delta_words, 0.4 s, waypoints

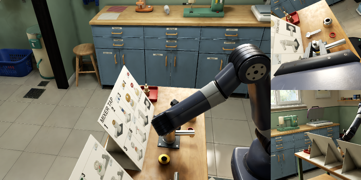R 109 726 779, 20 63 75, 97 0 -26, 23. Camera 1649, -3 58 82, 100 6 0

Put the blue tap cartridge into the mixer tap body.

R left 1 down 5 cw 6 close 23
